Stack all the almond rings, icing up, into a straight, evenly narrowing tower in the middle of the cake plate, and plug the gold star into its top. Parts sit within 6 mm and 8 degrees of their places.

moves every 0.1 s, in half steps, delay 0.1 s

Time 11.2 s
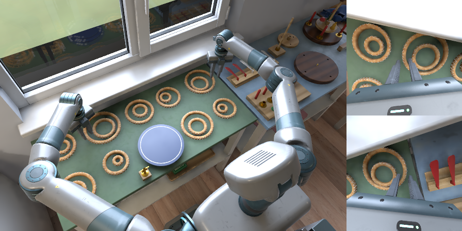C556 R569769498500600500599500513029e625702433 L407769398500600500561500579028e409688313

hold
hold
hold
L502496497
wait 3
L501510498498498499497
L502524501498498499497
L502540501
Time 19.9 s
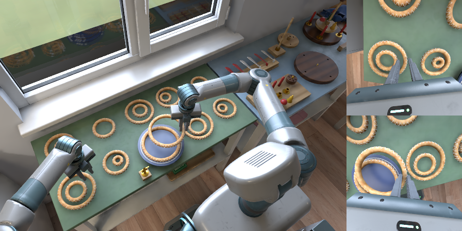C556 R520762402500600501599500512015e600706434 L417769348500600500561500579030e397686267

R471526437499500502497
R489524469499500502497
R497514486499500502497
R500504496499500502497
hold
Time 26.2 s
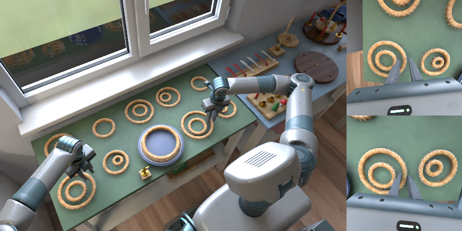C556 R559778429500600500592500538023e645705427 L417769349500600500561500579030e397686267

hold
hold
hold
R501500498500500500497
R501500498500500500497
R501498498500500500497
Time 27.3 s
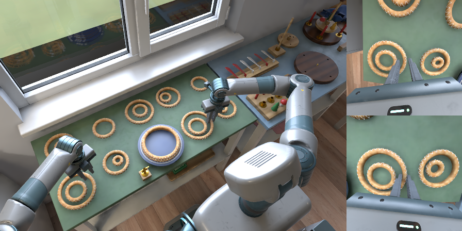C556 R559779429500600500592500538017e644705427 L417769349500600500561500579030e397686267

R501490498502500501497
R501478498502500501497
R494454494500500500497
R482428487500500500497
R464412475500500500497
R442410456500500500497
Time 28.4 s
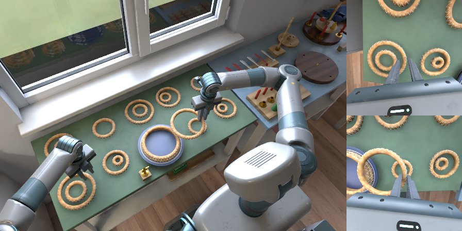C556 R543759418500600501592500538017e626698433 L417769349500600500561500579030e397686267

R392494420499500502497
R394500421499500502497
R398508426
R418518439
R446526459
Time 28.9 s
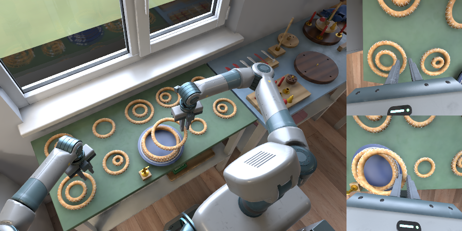C556 R521758402500600500593500538017e598699435 L417769349500600500561500579030e397686267

R472526477
hold
hold
hold
hold
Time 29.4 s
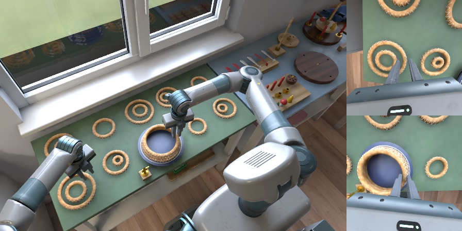C556 R513762397499600500593500538017e590703434 L417769349500600500561500579030e397686267

R503500499501500498500 L500510500500500500497
R503502499 L502524501500500500497
R503506499501500498500 L502538501
R503508499 L502544501502500501497e501514510
L503538499
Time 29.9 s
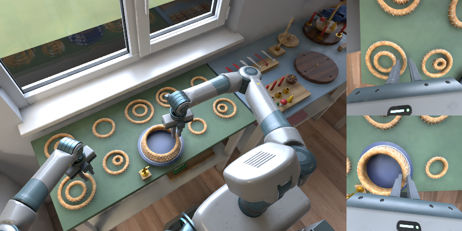C556 R513763397501600501593499538017e589703433 L417773349500600500561500579024e397688268

L503530499
L503518499
R503500499501498498500 L502510501
hold
L503500499500500500497
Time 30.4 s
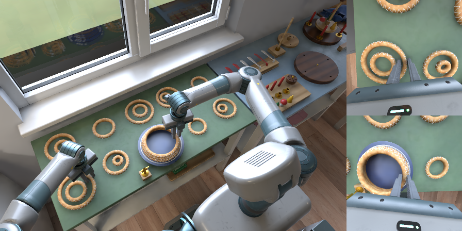C556 R513764397501600501592499538017e589703433 L417779349500600500561500579024e397690268

L503498499500500500497
R503500499500500500513 L503498499500500500497
L503498499500500500497
hold
L503496499500500500497
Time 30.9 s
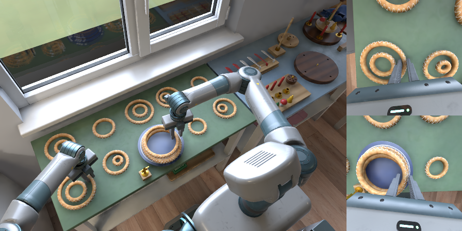C556 R513764397501600501592499538030e589703433 L417779349500600500561500579018e397690269

hold
L503496499500500500497
R503496499 L501498498500500500497
R503482499 L501498498500500500497
R502468501500502500500 L501498498500500500497
R500454514500508500500 L503498499500500500497
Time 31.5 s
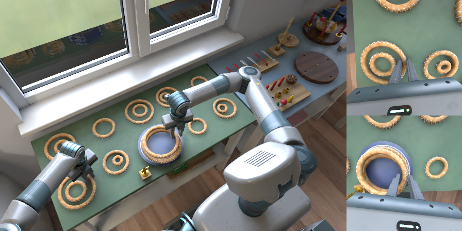C556 R513763397501600501592499538030e589703433 L417779349500600500561500579017e397690268

R500450531500518500497 L503494499500500500497
R497460546500530500500 L503482499500500500497
R497474553500538500500 L505464503500500500497
R496488559500544500500 L516444515500500500497
R496494559499548502500 L536430530500500500497
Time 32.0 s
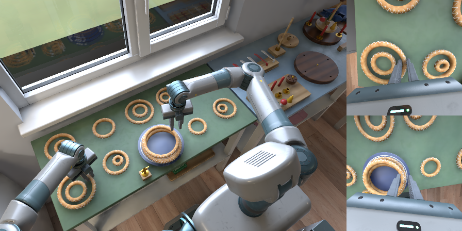C556 R512755404502600501598498522027e590698434 L417776349500600500561499579017e397689268

R496498559501548503500 L559430552500500500497
R496500559502548501500e509504501 L580438572499500502497e509472594
R496500559502548501500e508498503 L594446583499500502497e514470616
R496500559500548500500 L598452588499500502497
R496500559502548501500 L601454588500500500497
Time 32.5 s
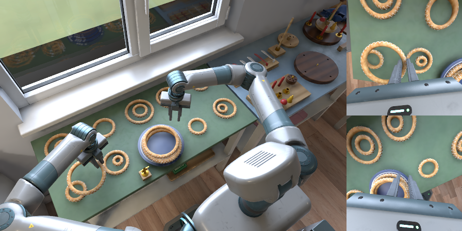C556 R511755416501600500599499488027e593698435 L430764362500600500561500579017e398684281

R496500559502548501500 L602454589500500500497
R496500559502546501500 L605456588500500500497
R496500559501546503500 L606460586500500500497e549476621
R494500558499548502500 L611464582500500500497
R494500558500548500500 L613468579501500498497
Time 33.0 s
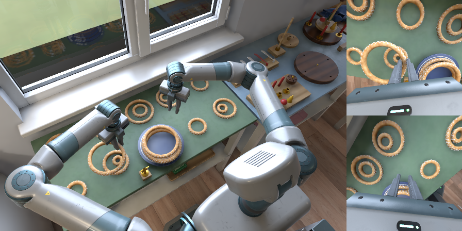C556 R510755429501600500590499456027e594697435 L451755380500600500561500579017e406679306

R494500558500548500500 L619474573503500499497
R494502558502546501500 L622480568
R495508561502546501500 L627488562
R496516559502544501500 L629494554500500500500e579494600
R496524547502532501500 L632502546500502500497
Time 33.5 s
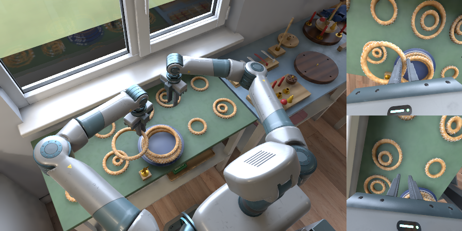C556 R508757441500600499570499428027e593697435 L476751395500600500561500579017e419676328

R497530531502520501500 L634508540500500500497
R499524516 L632518534500500500497
L623526531500500500497
L590532522
L556534512
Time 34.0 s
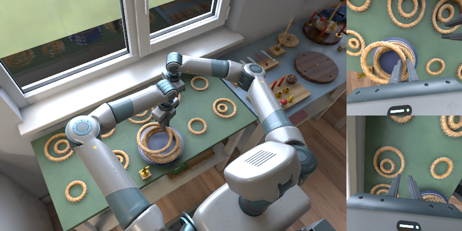C556 R508761447500600499561500421027e592700434 L502755403500600500561501579017e436677347

L524526503501500498497
L508514498501500498497
L501504498501500498497
L499500497502500501497
L499498497502500501497
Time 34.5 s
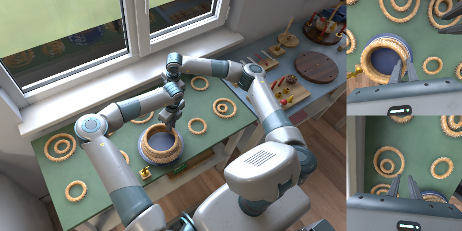C556 R508761447500600500561500421027e592700434 L507759404500600500561500579017e441680351

L499498497500500500497
L499496497500500500497
L499496497500500500497
R498498496 L498496496500500500497
L496498495500500500497
L498498496500500500497
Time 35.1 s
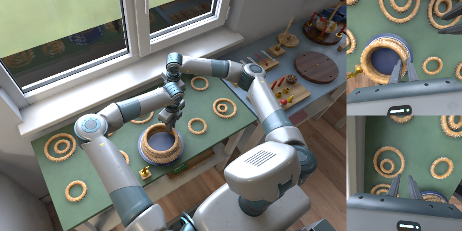C556 R508761447500600500561500421027e592700434 L507759404500600500561500579017e441680351

L498498496500500500497
L499498497500500500497
L499498497500500500497
L499498497500500500497
L499490497
L499474497500500500497
L488460490500500500497
L464452475499500502497
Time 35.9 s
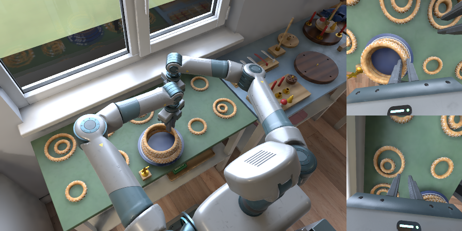C556 R508761447500600500561500421027e592700434 L506758404500600500561499579017e441680350

R500494488500500500524 L434458455500500500497
R500492474 L408470439500500500497e422480429
R499488445501502498500 L391482429500500500497e409488412
R497484411 L385488424e412494407
R498480383500504500500 L386492423e413496398
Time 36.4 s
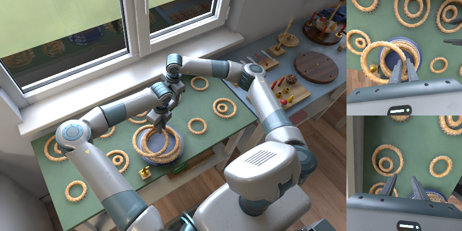C556 R508761443500600500561500420051e592700434 L493751396500600501561499579017e429675340

R499478364500506500500 L384492422
R500478358498506499500 L384492422
R500480355498506499500 L383494423
R498482354498506499500 L385494424
R499484352498506499500 L388494427
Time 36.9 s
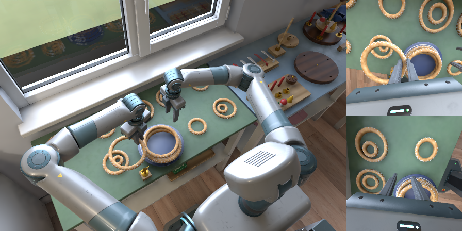C556 R507757418500600500558500418051e590700434 L469749380500600501561499579017e412675317

R499486352498506499500e441498489 L403494436e458502402
R499488352498506499500e435474487 L426494448e471500422
R500492355498506499500e427470484 L452496467e484500454
R502500359498506499500 Le492500479
R502512381498506499500
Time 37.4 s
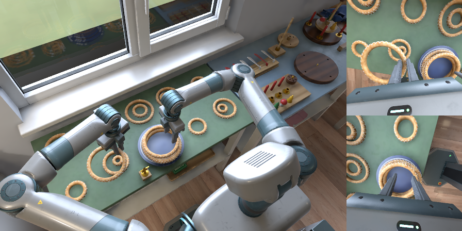C556 R506754388500600501554500416051e578697432 L450749368500600501561499579017e403675297

R502524418 L499498497
R503526454
hold
hold
hold
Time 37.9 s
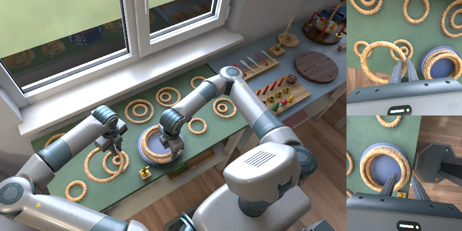C556 R506758372501600500552500414051e568699428 L449749367500600501561500579017e403675296

hold
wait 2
R504498500 L504498500
R506500502 L506498502
hold
hold
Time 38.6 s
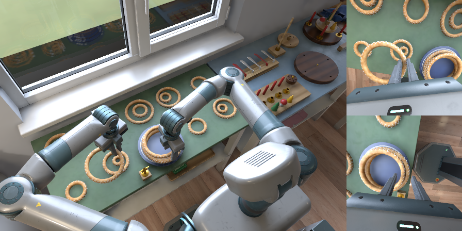C556 R507759371501600500552500415051e568699428 L449749368500600501561499579017e403675297

R503498499
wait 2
R501508498
R501520498501500503500
R501534498
R503538499
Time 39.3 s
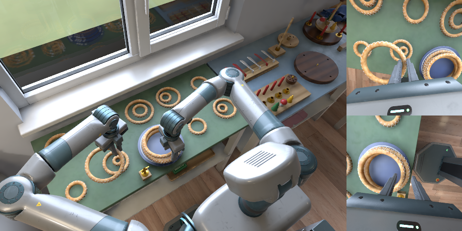C556 R507761371500600500552500415051e569700428 L449749368500600501561499579017e403675297

R503534499
R503526499
R503518499
R502510501
R498504506
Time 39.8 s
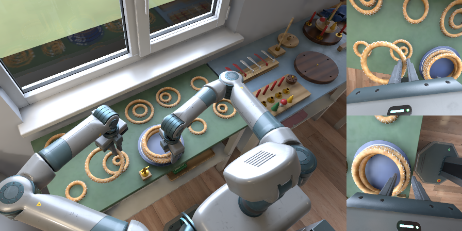C556 R507767371500600500552500415051e570705428 L449749368500600501561499579017e403675297

R494500513
R491498518
R490498520
R491498518
R493498515
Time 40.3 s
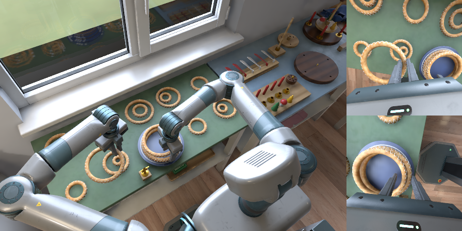C556 R505767374500600500552500415051e570705428 L449749368500600501561499579017e403675297

R496498510
R498498503
R505500492
R513500480
R517500473
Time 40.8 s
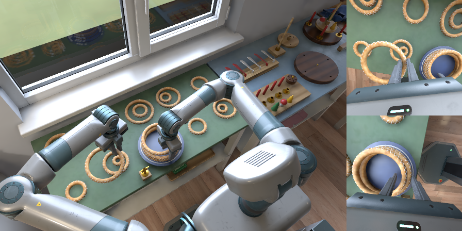C556 R504767375500600500552500415051e571705428 L449749368500600501561500579017e403675297

R519498474
R517498477
R513498482
R511498483
R509498486
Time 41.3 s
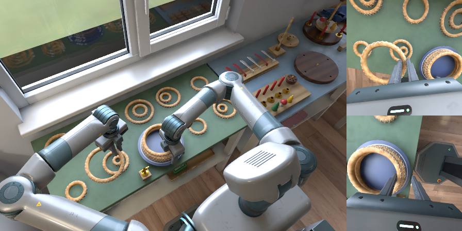C556 R507767371499600500552500415051e570706428 L449749368500600501561499579017e403675297

hold
hold
R502494501
R500484504
R498460506
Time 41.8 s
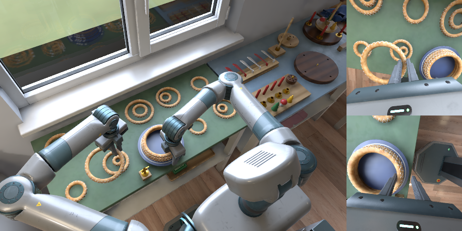C556 R508767370500600500552500415051e569706428 L449749368500600501561499579017e403675297

R501442503
R502448501
hold
hold
hold
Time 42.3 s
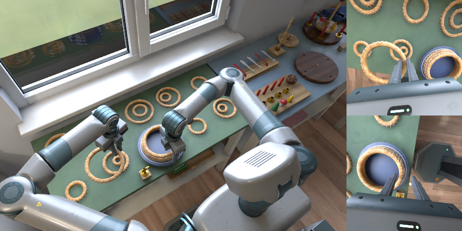C556 R507759370500600500552500415051e569701428 L449749368500600501561499579017e403675297

hold
R502494515500500500477
R501490536
R502488572500498500500
R503486604500496500500 L504498500
R504488628 L515498507
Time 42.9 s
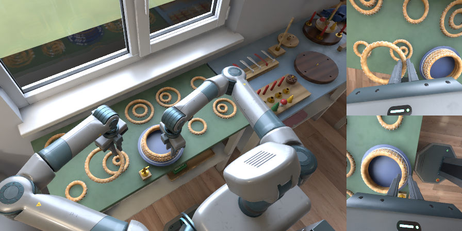C556 R507758375500600500552500415028e572699430 L449749368500600501561499579017e403675297

R504492640502494501500 L530498517
R504496642502494501500 L555498533
R505496645502494501500 L579498548
R504498647502494501500 L599500560
R504498647502494501500 L609502567e558498615
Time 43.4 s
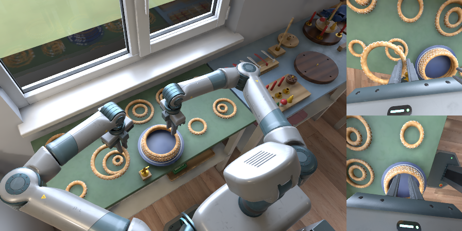C556 R507756403500600500556500417028e586697434 L456749372500600500561500579017e406675305

R502498646502494501500 L615504568e565494615
R503498644502494501500 L615504568500500500500
R503502641502494501500 L615506568
R502510631503494499500 L613508569
R502520601 L613512569
